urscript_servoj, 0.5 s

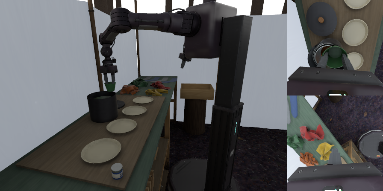R joints 115 74 -124 125 -66 -14 48, 438 -297 1065, 31 0 -95, -95 -1 -31, 0. L joints 100 66 -113 84 -76 6 43, 486 439 1036, 0 0 -100, -90 -44 0, 44. Torso joints 867. Base. Camera -447 923 1266, 73 -61 -30, -65 -76 -4
servoj([2.0060, 1.2903, -2.1701, 2.1900, -1.1447, -0.2434, 0.8297]) # right
rq_move(255) # right
servoj([1.7426, 1.1545, -1.9675, 1.4606, -1.3351, 0.0984, 0.7562]) # left
rq_move(152) # left
set_torso([0.867])
set_base([0.000, 0.000, 0.0000])

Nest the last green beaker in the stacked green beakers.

servoj([1.7222, 1.1696, -1.9635, 1.2447, -1.3468, 0.1353, 0.6725]) # left
rq_move(145) # left
set_base([0.000, 0.000, 0.0003])
